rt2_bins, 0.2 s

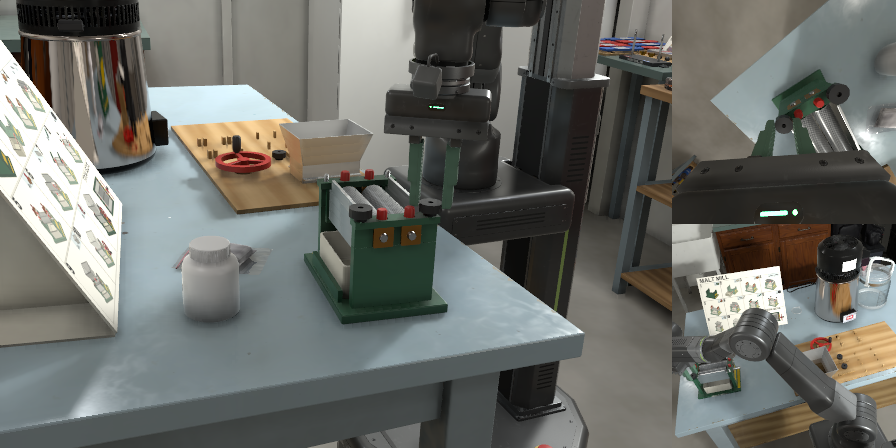R 414 520 974, 0 0 -100, 84 -54 0, 25. Base. Camera 823 1241 1256, -35 -86 -36, -93 37 3

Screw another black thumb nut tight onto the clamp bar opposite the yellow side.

0 128 128 128 128 129 45 255 128 128 128
